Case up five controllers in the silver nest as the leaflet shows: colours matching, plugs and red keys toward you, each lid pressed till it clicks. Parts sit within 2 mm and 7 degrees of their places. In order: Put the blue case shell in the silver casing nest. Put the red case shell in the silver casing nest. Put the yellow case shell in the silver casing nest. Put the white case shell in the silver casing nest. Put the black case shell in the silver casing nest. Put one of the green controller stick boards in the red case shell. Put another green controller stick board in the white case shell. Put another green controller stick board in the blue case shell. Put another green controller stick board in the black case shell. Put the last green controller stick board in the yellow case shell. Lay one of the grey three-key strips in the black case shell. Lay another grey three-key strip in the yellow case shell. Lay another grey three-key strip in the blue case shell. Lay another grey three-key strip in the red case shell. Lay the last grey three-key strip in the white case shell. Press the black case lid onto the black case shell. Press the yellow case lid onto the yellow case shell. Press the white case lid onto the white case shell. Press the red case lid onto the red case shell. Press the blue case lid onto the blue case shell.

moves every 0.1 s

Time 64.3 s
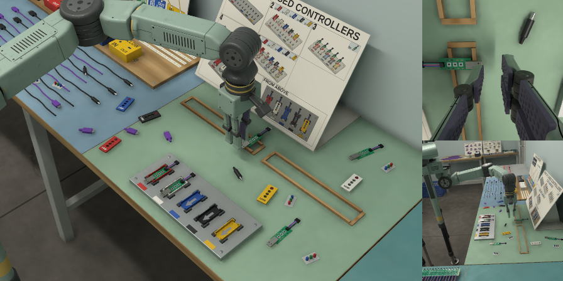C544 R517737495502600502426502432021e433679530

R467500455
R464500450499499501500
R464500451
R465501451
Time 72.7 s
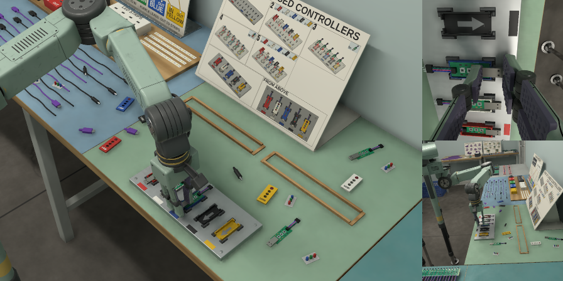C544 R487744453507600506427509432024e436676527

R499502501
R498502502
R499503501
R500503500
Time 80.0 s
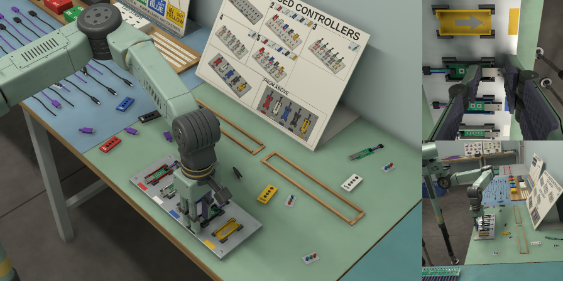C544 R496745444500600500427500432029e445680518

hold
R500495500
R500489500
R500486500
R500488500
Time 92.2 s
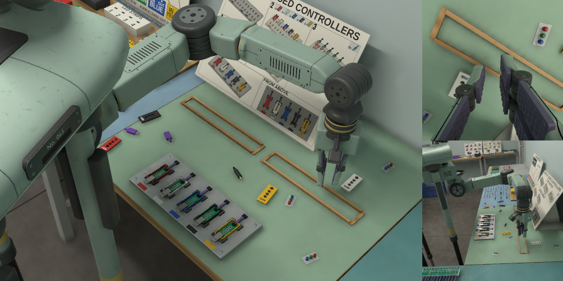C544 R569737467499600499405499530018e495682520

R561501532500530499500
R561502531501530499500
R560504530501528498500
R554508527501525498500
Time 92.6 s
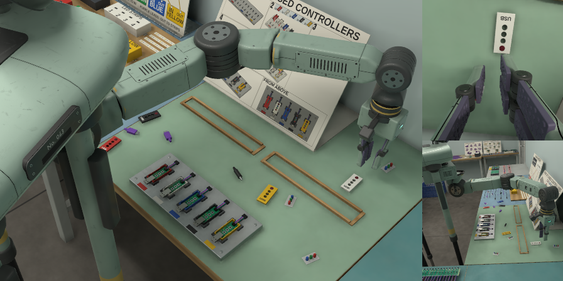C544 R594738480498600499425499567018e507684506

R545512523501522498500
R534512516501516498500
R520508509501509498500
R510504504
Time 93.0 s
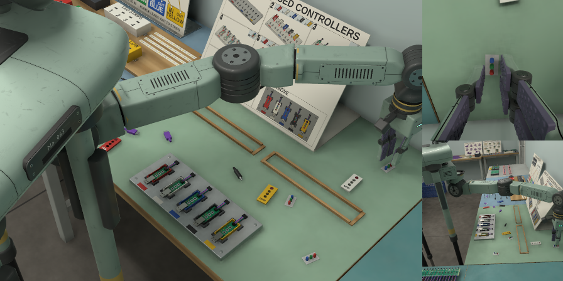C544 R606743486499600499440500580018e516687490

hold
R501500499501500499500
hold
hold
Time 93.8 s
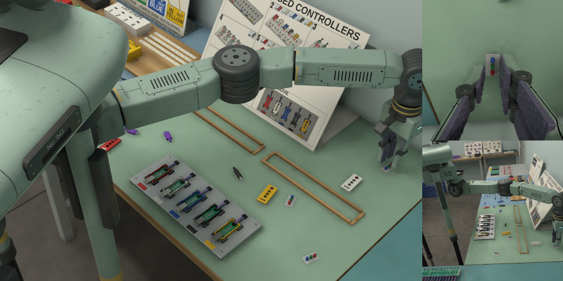C544 R606745486500600500441500581018e516688490

R500512499
R500509499500500500482
R500504500
hold
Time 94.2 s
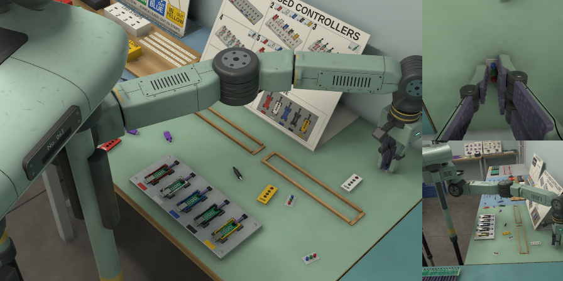C544 R606748486500600500441500581007e516689491

hold
hold
hold
hold
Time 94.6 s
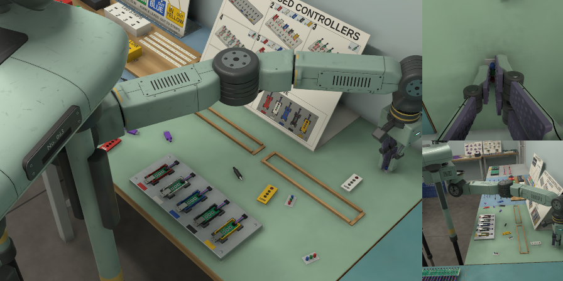C544 R606748486500600500441500581005e516690491

hold
hold
R500495500
R500488500
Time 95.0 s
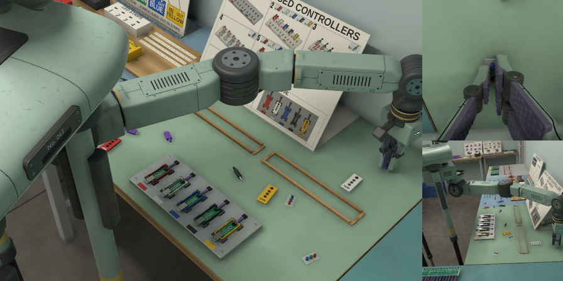C544 R606748486500600500441500581005e516689491

R498479500500498500500
R496472499500495500500
R487476498500486500500
R477487496500475500500
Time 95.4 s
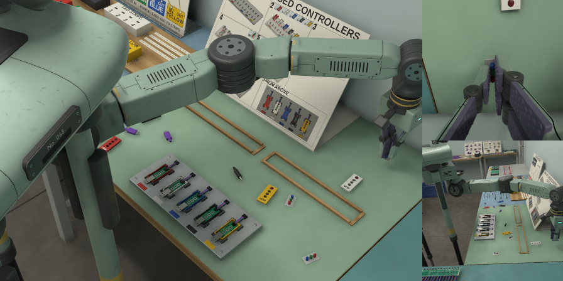C544 R602737485501600501430500571005e514684494

R468498496499465500500
R462500495499458501500
R458500494499455501500
R458500493499455501500e473501533
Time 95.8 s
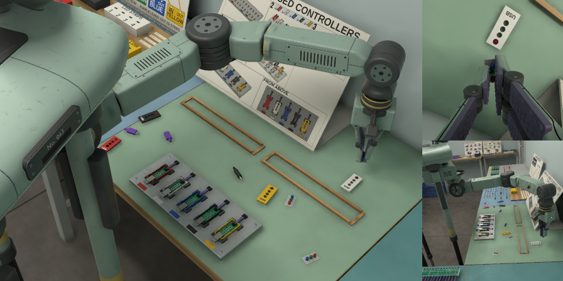C544 R586737483501600501402501519005e502683512

R458501494499454501500
R459501494499454501500
R459500493499455501500
R458500493499455501500
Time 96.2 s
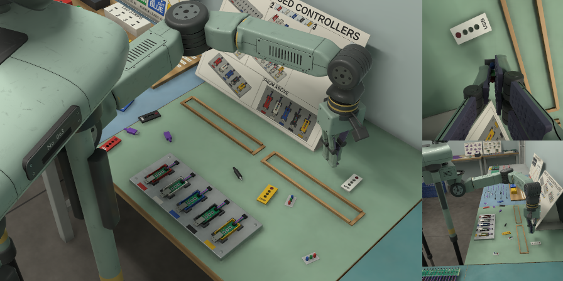C544 R571737481501600501408501461005e491682524

R459501494499455501500
R459501494499454501500
R459501493499454501500
R457500493499453501500
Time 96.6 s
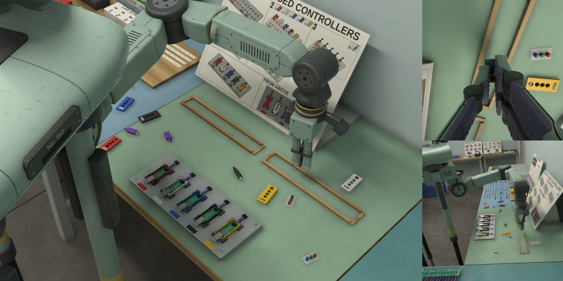C544 R551737478501600500459501409005e480679531

R457500493499453501500
R459500494500454501500e475493512
R459501494500455501500
R459502493499455501500
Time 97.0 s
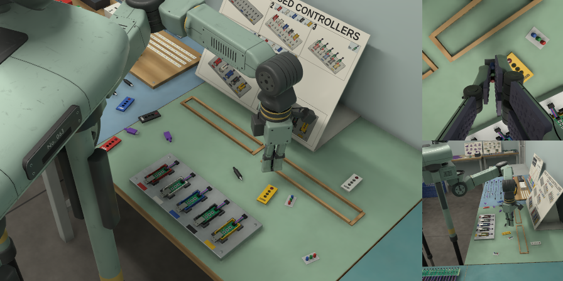C544 R533737475501600501525500403005e469675536

R462503494499458500500
R467504495500463500500
R476505496500473501500
R487504498499485501500
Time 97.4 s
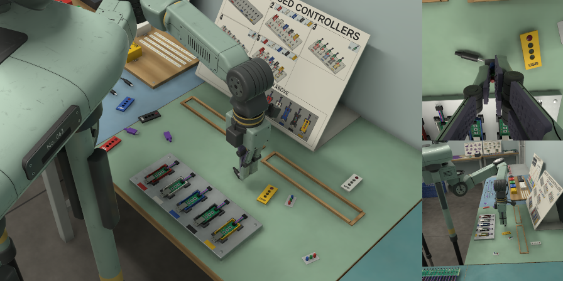C544 R521739473500600501566500425005e460671539

R495502499499493501500
R498500500
hold
hold
hold
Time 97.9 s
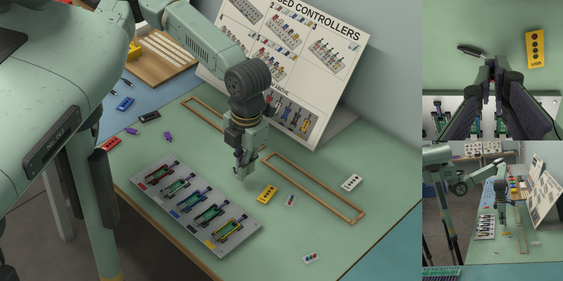C544 R520739473500600500569500427005e459670539

B494502500
B481505500
B466509500
B453512500
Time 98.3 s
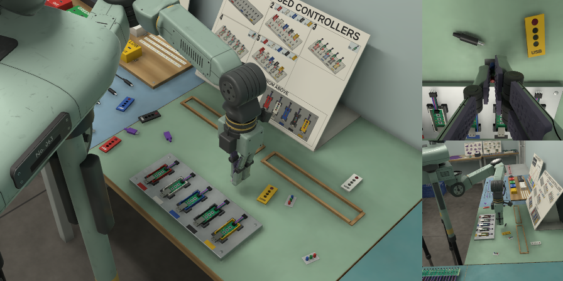C544 R516740468500600499569500427005e454671533

B448513500
B451513500
B460511499
B475507499
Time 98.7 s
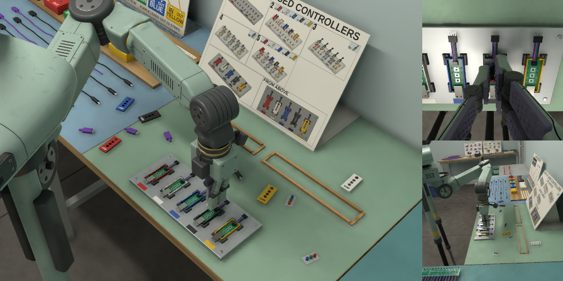C544 R503739450500600500569500427005e442670517

hold
hold
hold
hold
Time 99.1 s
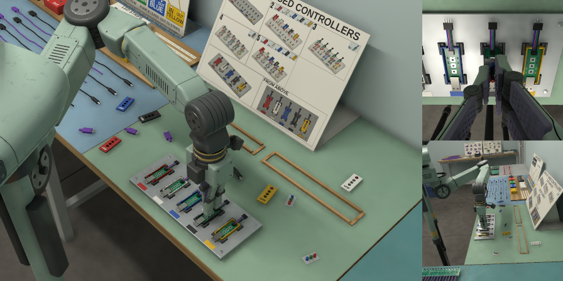C544 R502739449500600500568500427005e440671515

hold
hold
R500502500498500501500
R500504500496500502500
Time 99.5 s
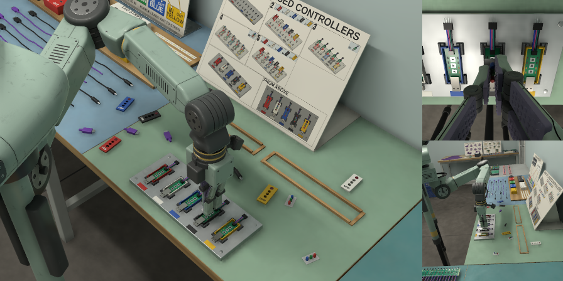C544 R502739449500600500568500427005e440671515

R500508500494501503500
R499510500494501503500
R499509500496500502500
R500506501499500501500
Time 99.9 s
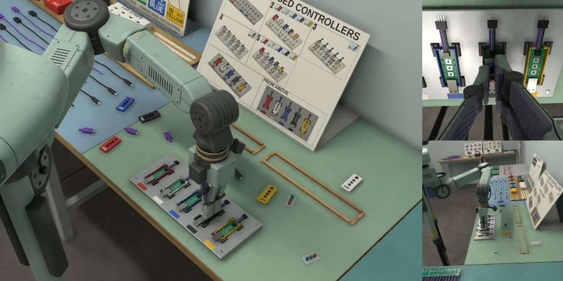C544 R501743449496600492568497427005e439676516

R501503501
R501501501
R500501500502500498500
R499501499504500496500
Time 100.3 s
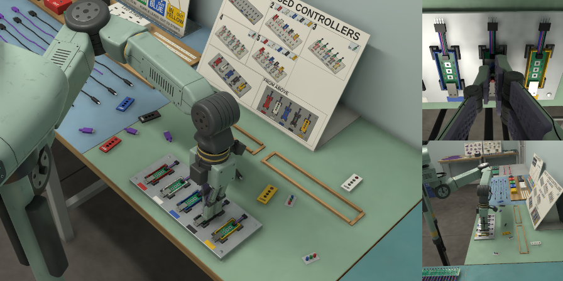C544 R502744449495600492568497427005e439676516

R499501499505500495500
R499501499504500495500
hold
R499500500501500499510
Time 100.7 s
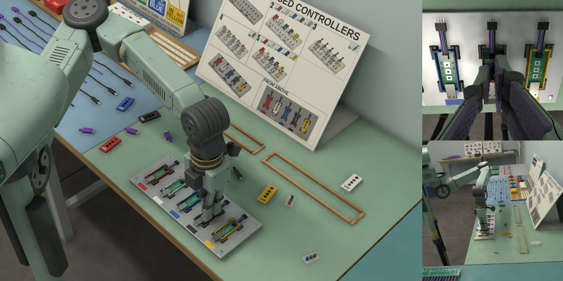C544 R501744449502600498568497426005e439673516

R500501500500500500506
hold
R500501500500500500500
hold
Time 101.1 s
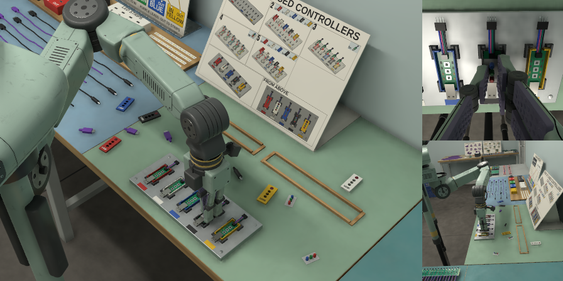C544 R501744448503600498568497426011e439673516

hold
R499497500
R500492501
R503485501500499500500
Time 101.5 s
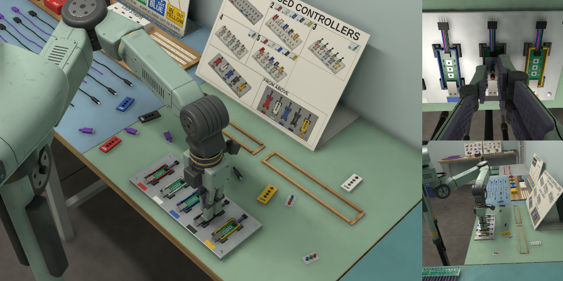C544 R501743449503600498568497426012e438673516

R509482502500498500506
R522487506500495501500
R536494510500492501500
R547500513500489501500
